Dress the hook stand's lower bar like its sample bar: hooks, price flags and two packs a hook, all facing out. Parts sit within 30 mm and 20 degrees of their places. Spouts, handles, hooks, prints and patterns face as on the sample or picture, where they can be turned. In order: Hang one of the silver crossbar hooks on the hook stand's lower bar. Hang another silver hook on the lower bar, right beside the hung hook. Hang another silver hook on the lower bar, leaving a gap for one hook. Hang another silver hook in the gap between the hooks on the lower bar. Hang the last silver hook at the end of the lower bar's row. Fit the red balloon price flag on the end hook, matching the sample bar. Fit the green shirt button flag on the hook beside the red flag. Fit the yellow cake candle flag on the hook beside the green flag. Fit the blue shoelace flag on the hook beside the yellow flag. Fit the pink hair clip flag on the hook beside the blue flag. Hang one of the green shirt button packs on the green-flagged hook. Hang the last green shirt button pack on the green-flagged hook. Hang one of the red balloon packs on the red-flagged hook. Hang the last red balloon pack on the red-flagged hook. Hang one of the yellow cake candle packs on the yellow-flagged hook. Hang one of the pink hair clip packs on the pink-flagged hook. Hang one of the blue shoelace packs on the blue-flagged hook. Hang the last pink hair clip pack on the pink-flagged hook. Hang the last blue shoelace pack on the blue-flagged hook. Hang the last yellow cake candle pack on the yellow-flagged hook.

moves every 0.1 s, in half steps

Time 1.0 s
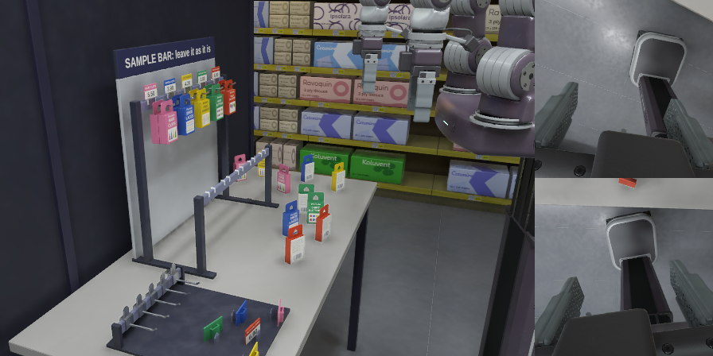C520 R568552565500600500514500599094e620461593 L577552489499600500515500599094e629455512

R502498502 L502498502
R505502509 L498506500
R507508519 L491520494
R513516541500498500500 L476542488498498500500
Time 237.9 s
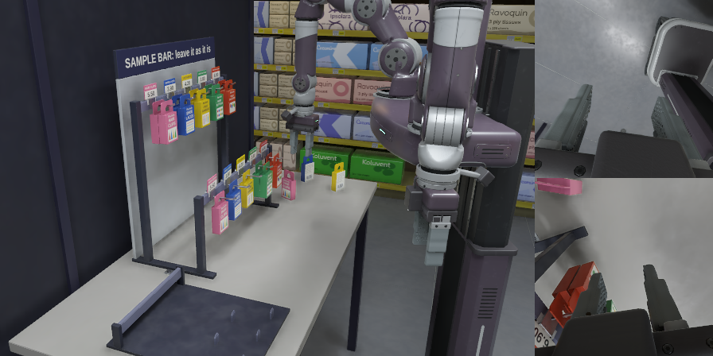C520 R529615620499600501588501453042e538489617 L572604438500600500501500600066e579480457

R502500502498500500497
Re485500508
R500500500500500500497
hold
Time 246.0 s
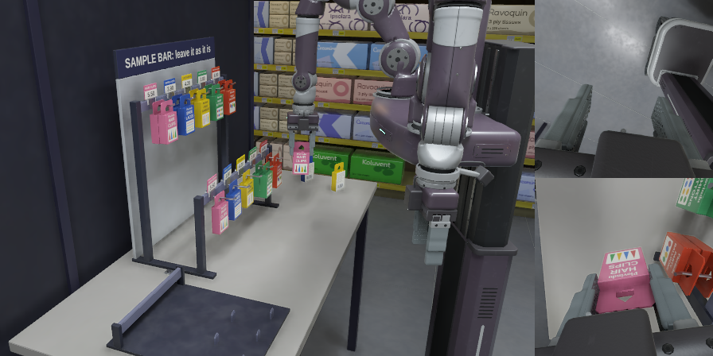C520 R528613610500600500400500494052e538487610 L572604438500600500501500600066e579480457

R471504382500442500500
R465512385500444500500
R460516386500446500500e474518402 Le500500502
R456516387500448500500e479520405
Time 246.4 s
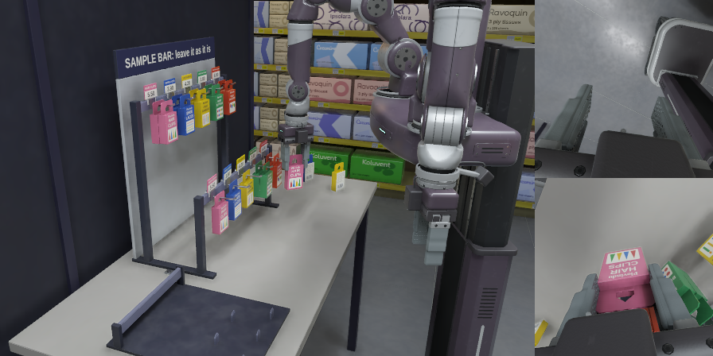C520 R521616585500600500411500455052e532490589 L572604438500600500501500600066e579480458

R454516387500450500500e489524409
R452514387500452502500e496528414
R450512388498456502500e497528422
R445510391498458502500e495532430
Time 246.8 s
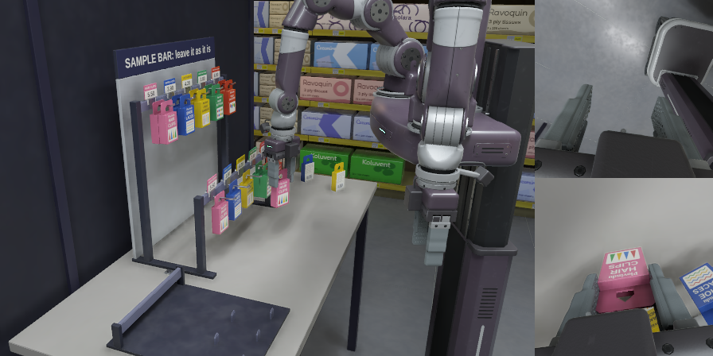C520 R510619561500600501432500427052e530495570 L572604438500600500501500600066e579480458

R443510393498460500500e497534435
R438508396498462500500e493540442
R436506398498464502500
R438504409498468502500
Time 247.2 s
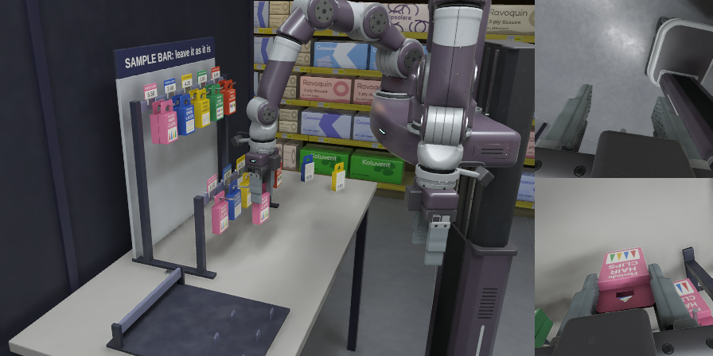C520 R497621538500600501454500411052e529504558 L572604438500600500501500600066e579480458

R446502424498474502500
R462500447498482502500
R477498468498490502500
R490498486
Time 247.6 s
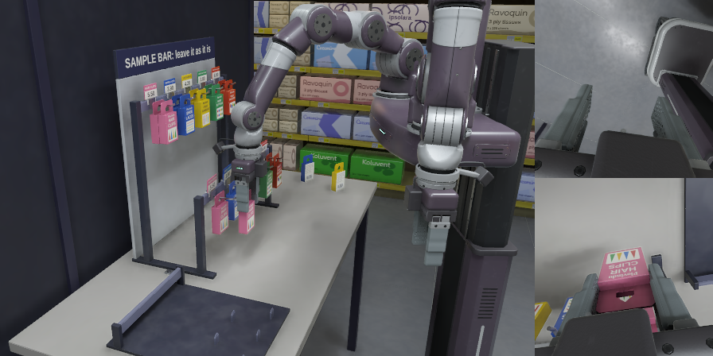C520 R490621528500600500465500406052e528511552 L572604438500600500501500600066e579480458

hold
hold
hold
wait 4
R492502509500498500500
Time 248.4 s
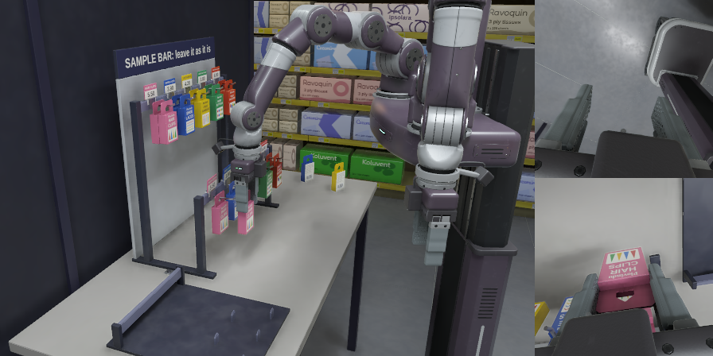C520 R490621527500600499465499406052e528511552 L572604438500600500501500600066e579480458

R480506513
R473506516
R467502515502500500500
R467502515
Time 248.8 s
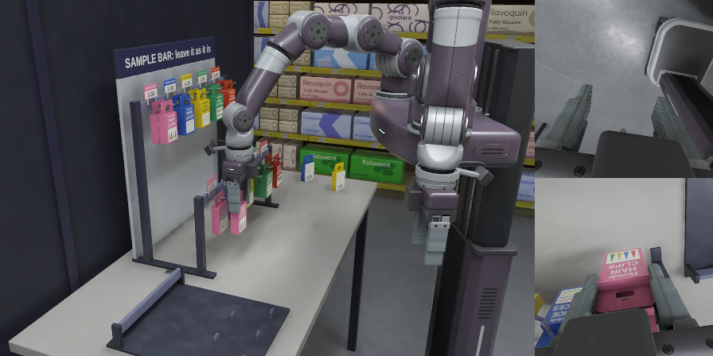C520 R484623530500600500466500406052e525516554 L572604438500600500501500600066e579480458

R471506513
R478508512
R484508510
R493506507
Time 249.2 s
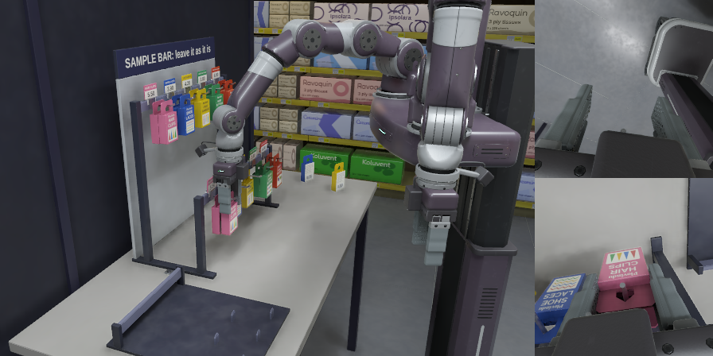C520 R478625532500600500466501406052e523520556 L572604438500600500501500600066e579480458

hold
hold
R504498503500500500514
hold
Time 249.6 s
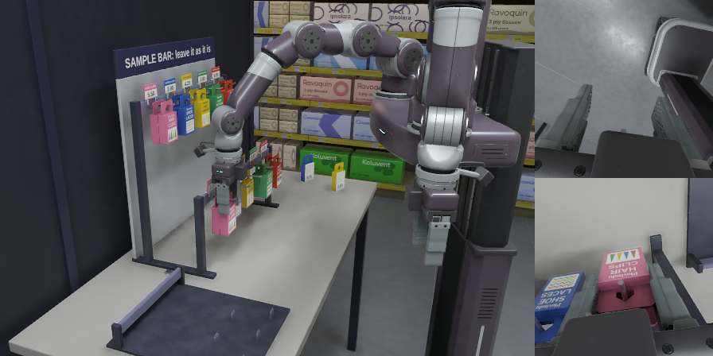C520 R478625532500600501466500406063e523521556 L572604438500600500501500600066e579480458

hold
hold
R504498501
R515498494
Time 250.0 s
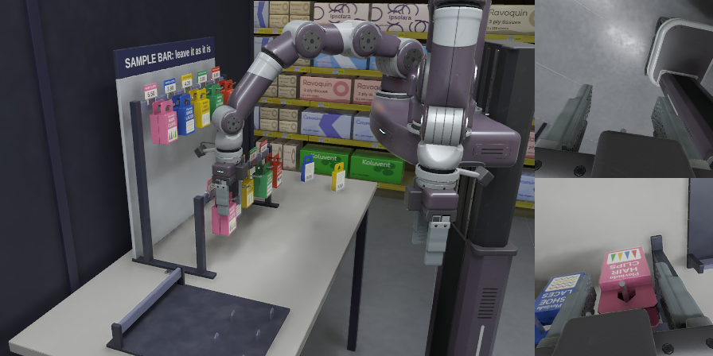C520 R478625532500600500466500406066e523521556 L572604438500600500501500600066e579480458

R530494491
R546490491498504500500
R559488498498512500500
R568486515500526500500
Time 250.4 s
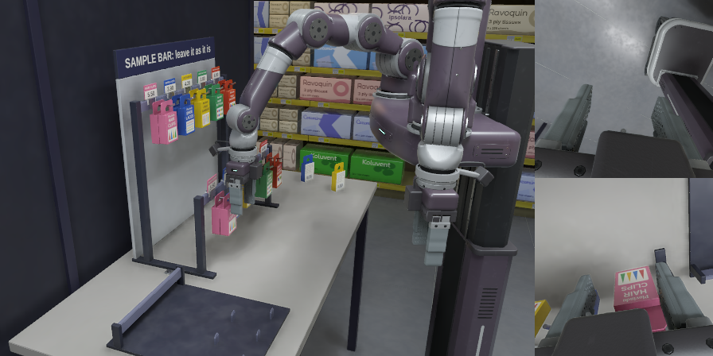C520 R489623531500600500460500409066e526514554 L572604438500600500501500600066e579480458

R577482537500542500500
R585480561500558500500
R588478580500568498500
R581478597500568498500
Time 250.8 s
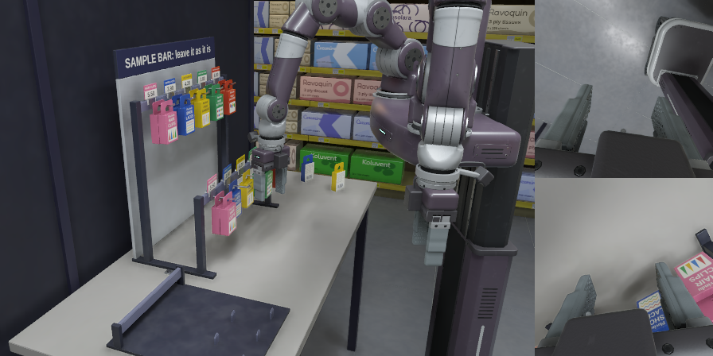C520 R506619545499600500424499435066e531500558 L572604438500600500501500600066e579480458

R571478607500568498500
R557480617500566498500
R545484621500562498500
R536486624500558498500
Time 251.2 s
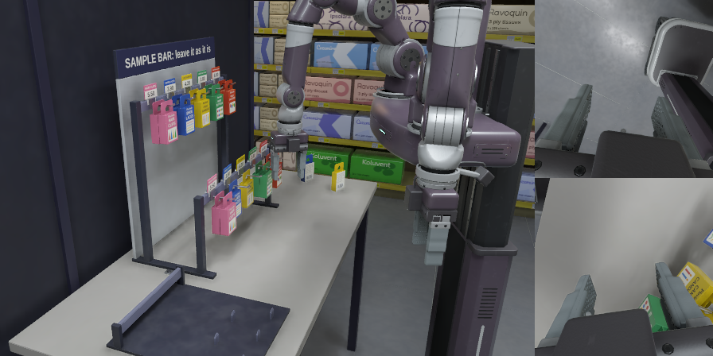C520 R517616570499600499403499477066e533491573 L572604438500600500501500600066e579480458

R533484627500558498500
R533484627502558498500
R533486627502558498500
R533486627500560498500
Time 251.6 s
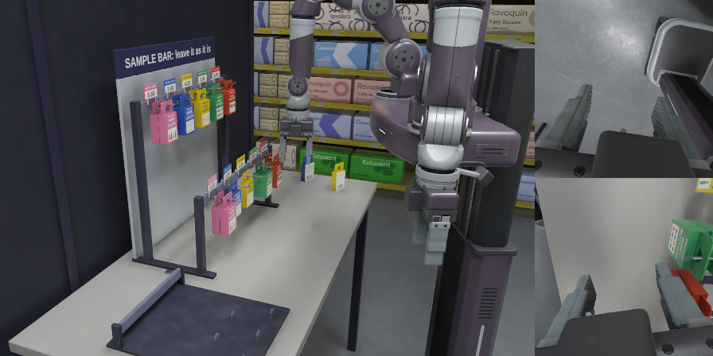C520 R524613597500600500402500520066e535487594 L572604438500600500501500600066e579480458

R531486629500560500500
R531486629500564500500
R533488629502570500500
R533492629502576500500
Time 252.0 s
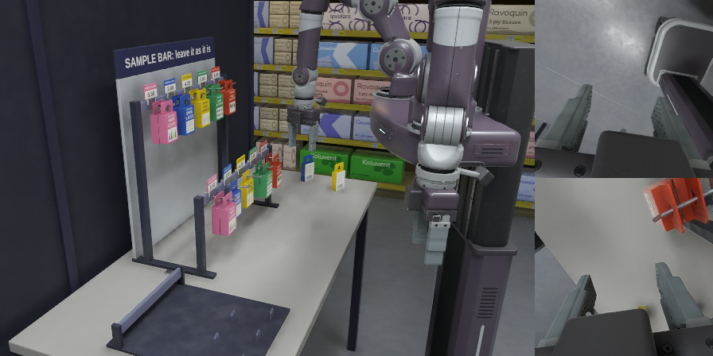C520 R530610623500600499423500564066e542485615 L572604439500600500501500600066e579480458

R531496629502582498500
R529498629502592498500
R528500622502598498500
R526504614502600500500
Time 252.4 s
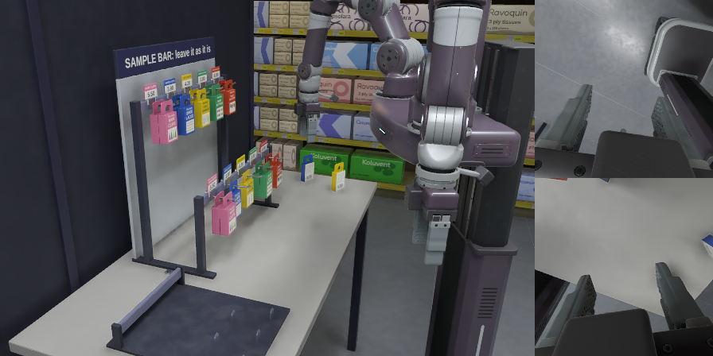C520 R536610650500600499482501598066e551487632 L572604439500600500501500600066e579480458

R522508601502600500500
R517510590502600498500
R515512582502602498500
R512516573502602500500
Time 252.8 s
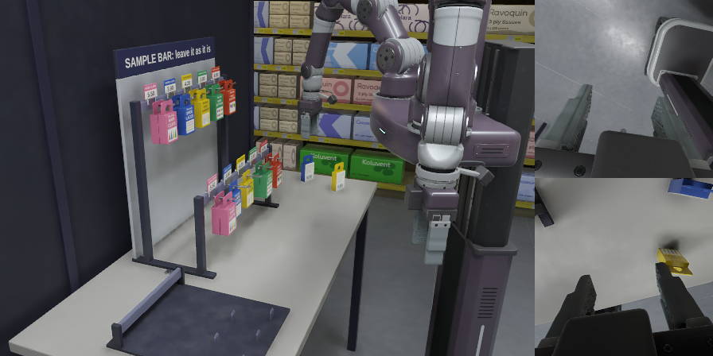C520 R539613668500600500555500584066e556492643 L572604439500600500501500600066e579480458

R509518566502600500500
R509520558500600500500
R506520552500600500500
R503522543502600500500
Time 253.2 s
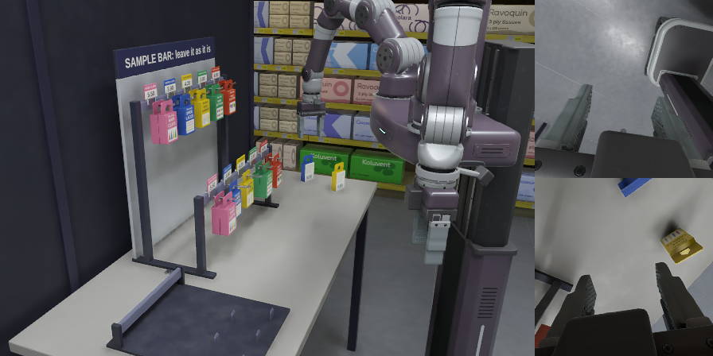C520 R540617680500600499597500524066e558499650 L572604439500600500501500600066e579480458

R502524537502600500500
R502524535502600500500
R503524533502600500500
R501526533502600500500
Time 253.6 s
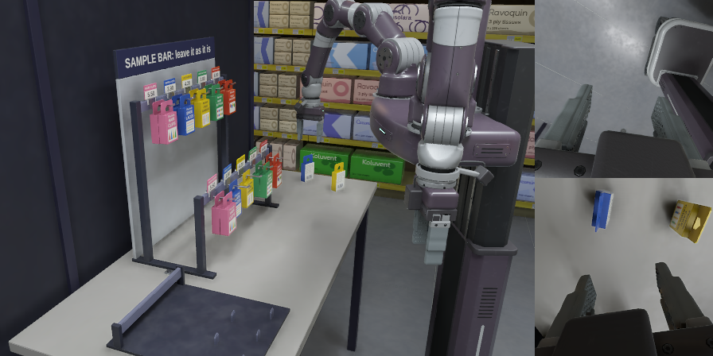C520 R540623688500600500587500450066e559507654 L572604439500600500501500600066e579480458

R499526532500600500500
R501524531500600500500
R501524531502600500500
R501524531502600500500
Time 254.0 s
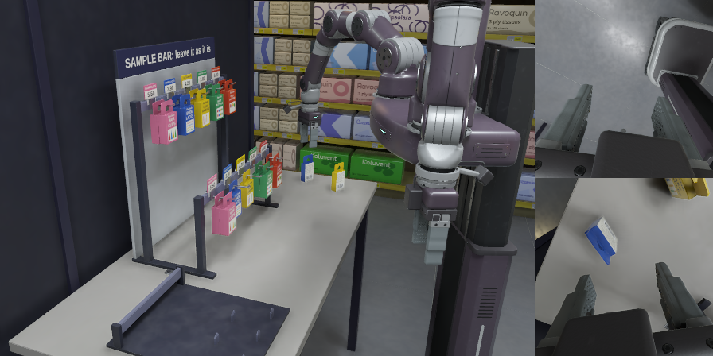C520 R540629695500600499529499404066e559515658 L572604439500600500501500600066e579480458

R501524531502600500500
R501524531502598500500
R501526531502598500500
R499522530502592500500
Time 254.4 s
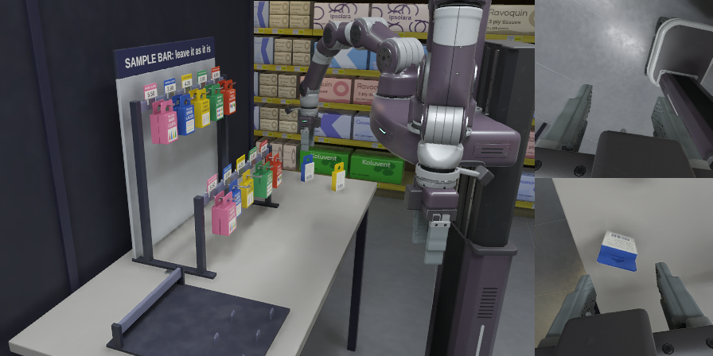C520 R540635702500600499457500410066e560524661 L572604439500600500501500600066e579480458

R500518524502580500500
R501512516502556500500
R501508508502534500500
R500502502502516500500
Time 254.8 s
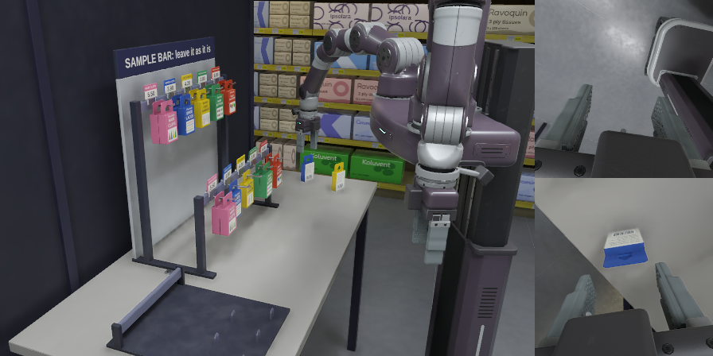C520 R539637705500600500426500432066e560530662 L572604439500600500501500600066e579480458

R500498500
R500498498500500500500
hold
hold
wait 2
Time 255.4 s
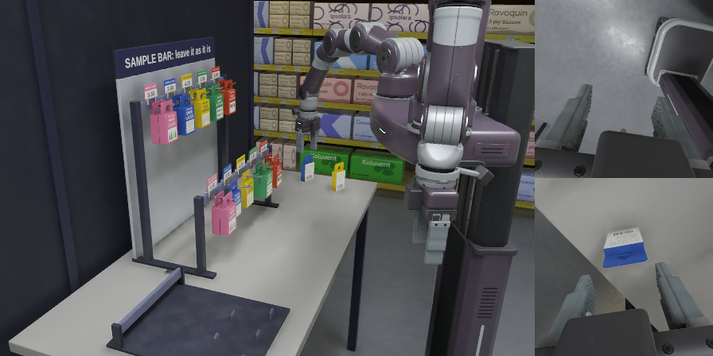C520 R539637705500600500426500433066e560531662 L572604439500600500501500600066e579480458

hold
R501496496
hold
hold
hold
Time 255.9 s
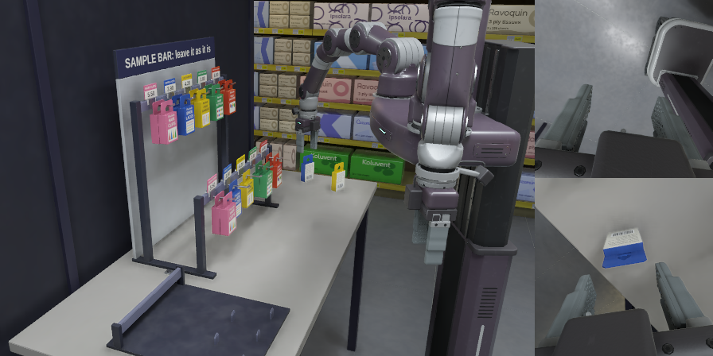C520 R539637705500600500426500433066e560530662 L572604439500600500501500600066e579480458

R503508494
R504516490500500500497
R504528490
R503536494500500502497
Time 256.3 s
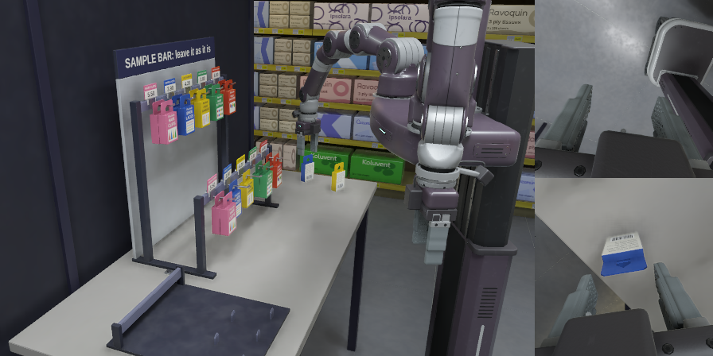C520 R540641704500600500426500433063e560533662 L572604439500600500501500600066e579480458

R503542496
R500540498502500500497
R500532498
R500522498500500500497
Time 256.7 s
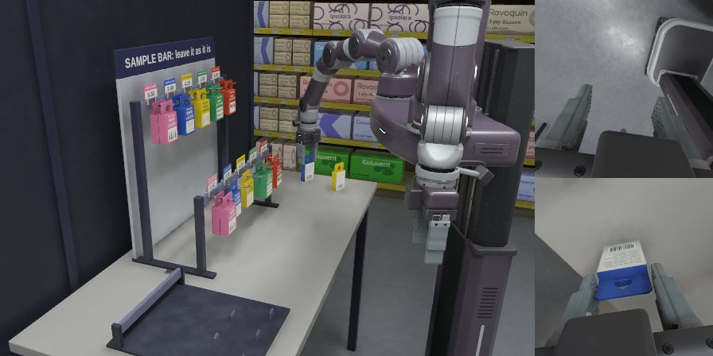C520 R540650703500600500426500433057e560541662 L572604439500600500501500600066e579480458

R500510500
R502502498500500500497
hold
R500498498502500500497
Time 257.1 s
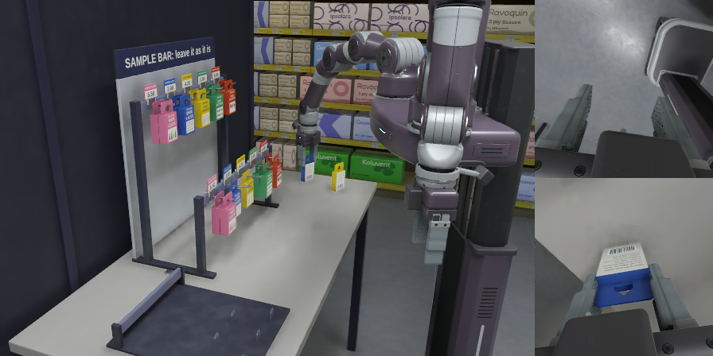C520 R540651704500600499426500433052e560543662 L572604439500600500501500600066e579480458

R500498498
hold
R500498500500500500496
R500498500500500500508
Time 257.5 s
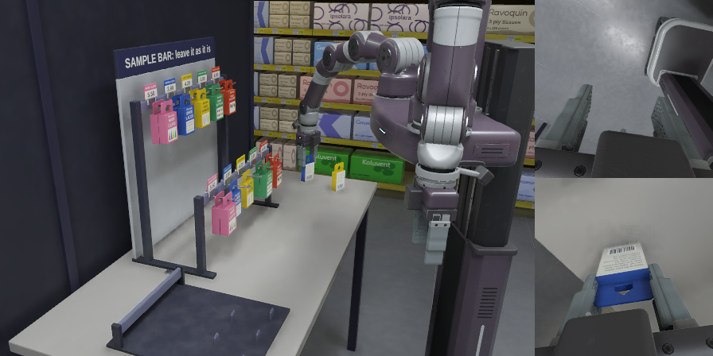C520 R540651704500600500426500433052e560543662 L572604439500600500501500600066e579480458

hold
hold
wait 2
R500484498
R499470494500496500500
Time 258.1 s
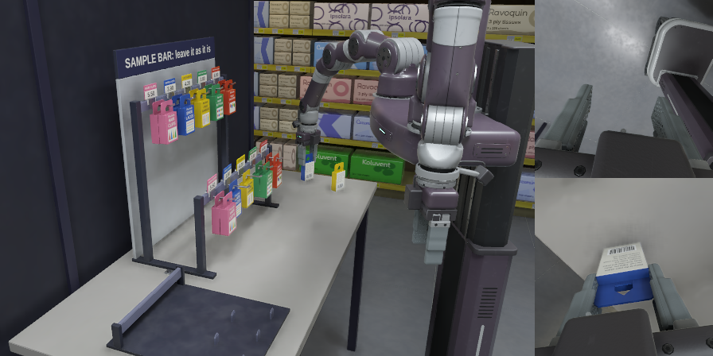C520 R540649704500600500426500432052e560541662 L572604439500600500501500600066e579480458

R498460475500486500500e491442503 Le500500502
R495454455498472500500
R490448429498456500500e491458492 Le497498493
R487446409498444500500
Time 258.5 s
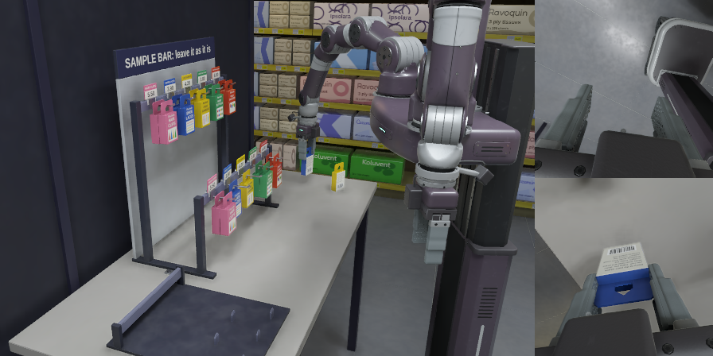C520 R538640692500600500446500416052e558528659 L572604439500600500501500600066e579480458

R485440396500436500500
R484440392500432500500
R484440392498432500500
R484442392496432499500
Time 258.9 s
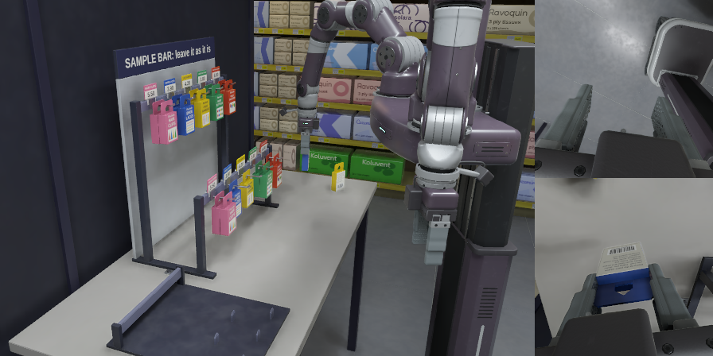C520 R535627669499600501493501400052e553509648 L572604439500600500501500600066e579480457

R484444390496430499500
R484446390498430500500
R484450388498432500500
R483454386498430498500
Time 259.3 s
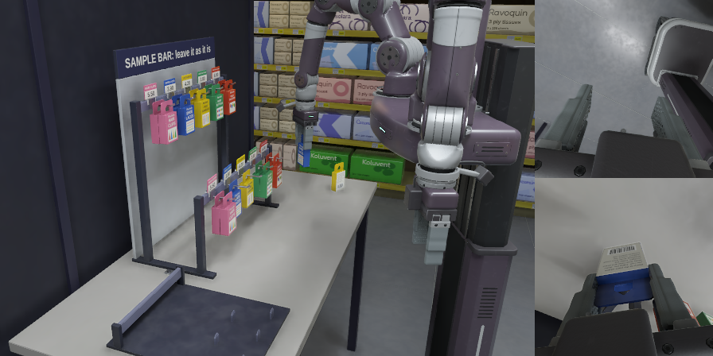C520 R532616645499600501543501410052e549494633 L572604439500600500501500600066e579480457

R481460383498430498500
R481466383498430500500
R481472383496432499500
R479476381496432499500
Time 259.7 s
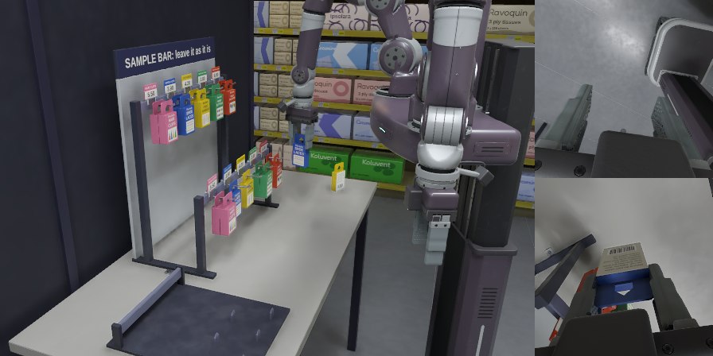C520 R528609620500600501582501443052e546485615 L572604438500600500501500600066e579480457

R478482379498432500500
R478488379498432500500
R476494378498430500500
R471500380498428500500
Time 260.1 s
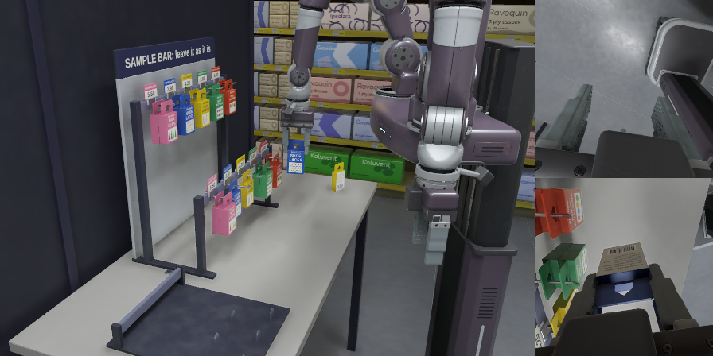C520 R523607594500600502600500492052e543483596 L572604438500600500501500600066e579480457

R465506383496426499500
R458512386496424499500
R454522389498420500500
R447530394498416502500
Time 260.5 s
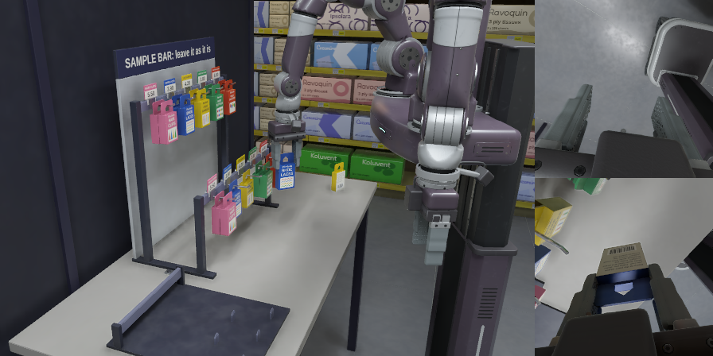C520 R514610570500600501588499548052e538487578 L572604438500600500501500600066e579480457

R441536403498418500500
R438540413498420500500
R445538430498430502500
R454534450498444502500
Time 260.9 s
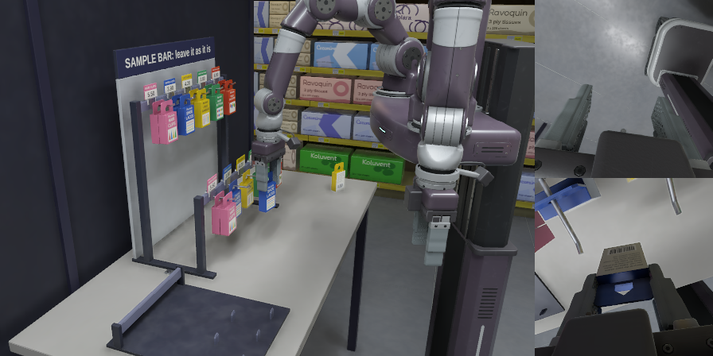C520 R502619552500600501549499587052e532499566 L572604438500600500501500600066e579480457

R467524468498462502500
R481514481498476502500
hold
R500500498500496500500
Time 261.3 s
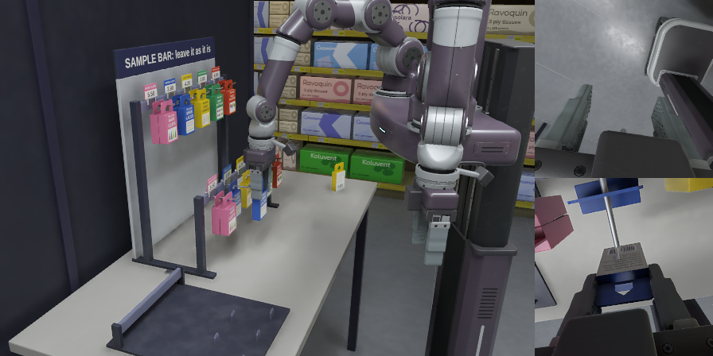C520 R498621549500600500535500594052e530504564 L572604438500600500501500600066e579480457

hold
hold
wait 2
R501500504
R501500506
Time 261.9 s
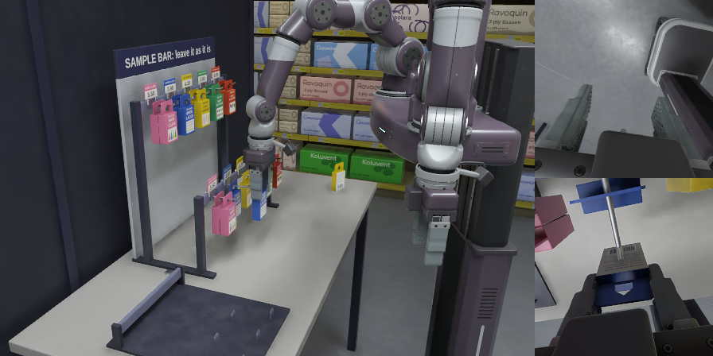C520 R498622549500600500535500594052e530504563 L572604438500600500501500600066e579480457

hold
hold
hold
R492500509
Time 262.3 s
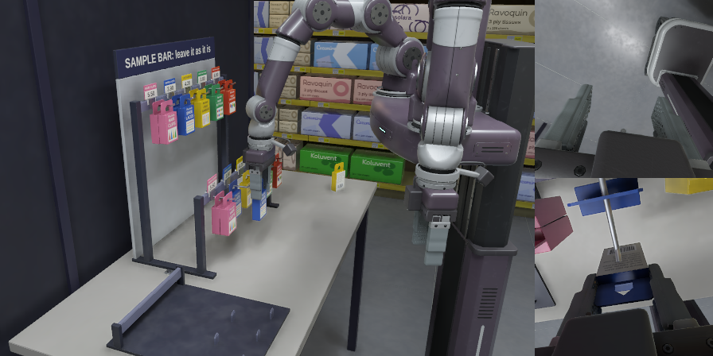C520 R497622549500600500535500594052e529505564 L572604438500600500501500600066e579480457

R479502515
R471502515
R467500517
R469504517
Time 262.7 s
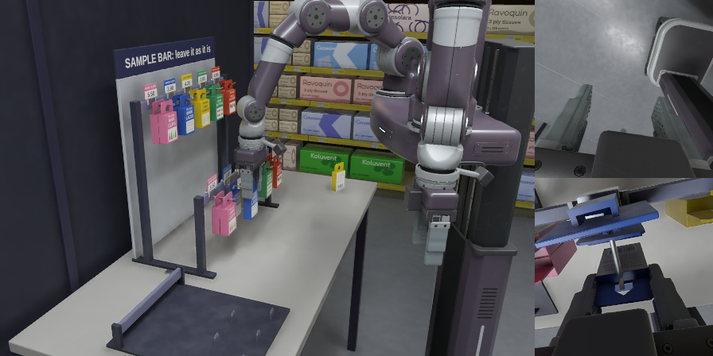C520 R491622552500600500535500594052e527507566 L572604438500600500501500600066e579480457

R471506513
R478508511
R484508510
R493506507
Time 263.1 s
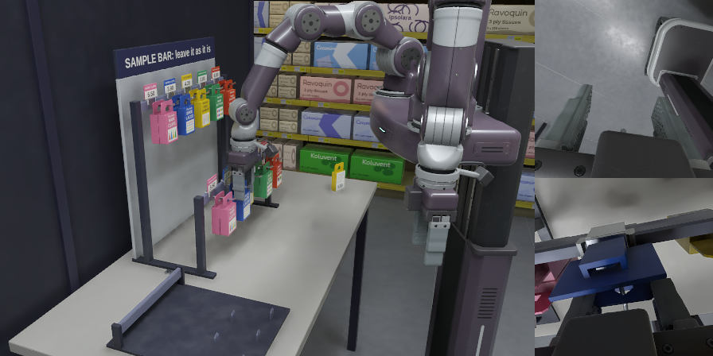C520 R486624554500600500535500594052e524511568 L572604438500600500501500600066e579480457

hold
hold
R502498502500500500514
hold
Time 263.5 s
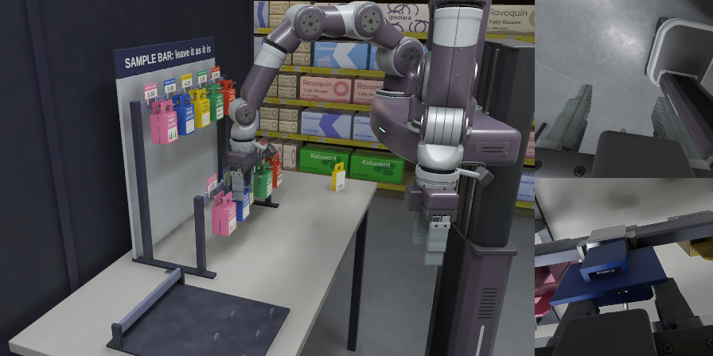C520 R486625554500600500535500594066e524511568 L572604438500600500501500600066e579480457

hold
hold
R506498501
R515496496
R528494492500502500500
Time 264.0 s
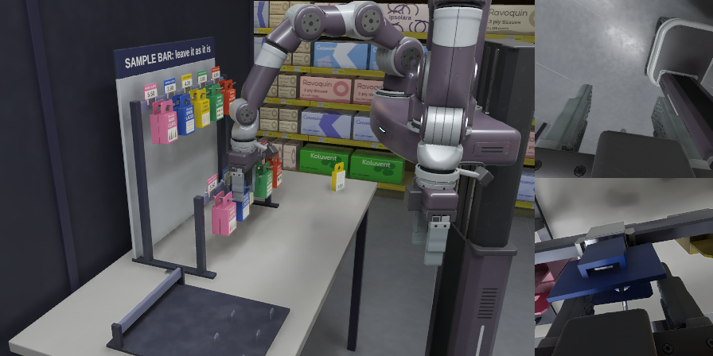C520 R487624554500600500535500594066e524511567 L572604438500600500501500600066e579480457

R543488487500508500500
R551478484498516500500
R548460490498536500500
R543446495500556500500
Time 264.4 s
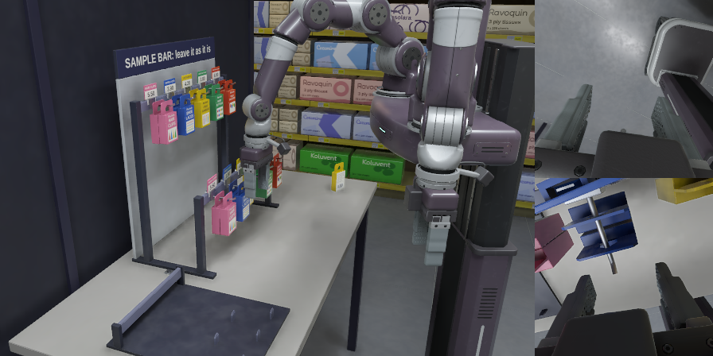C520 R495621551500600500544500590066e529503565 L572604438500600500501500600066e579480457

R546432502500576500500
R553426509498588498500
R559432522498594498500
R561442537500596498500
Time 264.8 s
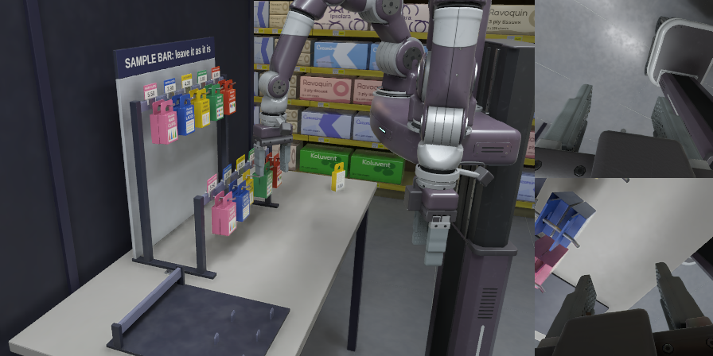C520 R507605552499600499590501543066e539488568 L572604438500600500501500600066e579480457

R561458557500596498500
R562474577500596498500
R561494595500590498500
R557508605500584498500
